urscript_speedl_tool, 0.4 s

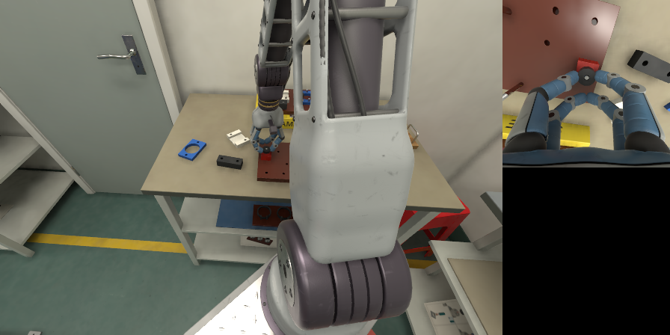R 49 485 545, 0 100 1, -99 0 -17, 21, tips 18 -17 147, 18 20 146, -18 6 142, -18 -6 142. Base. Camera 543, 0 74 67, 100 0 0

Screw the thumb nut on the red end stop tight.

speedl(in_tool([0.017, -0.034, 0.000, 0.00, 0.00, 2.23]), a=5)
rq_move(243)
set_thumb([0.000, 0.000, 0.000])
set_index([0.000, 0.000, 0.000])
set_middle([0.000, 0.000, 0.000])
set_ring([0.000, 0.000, 0.000])
set_base([0.000, 0.000, 0.000])
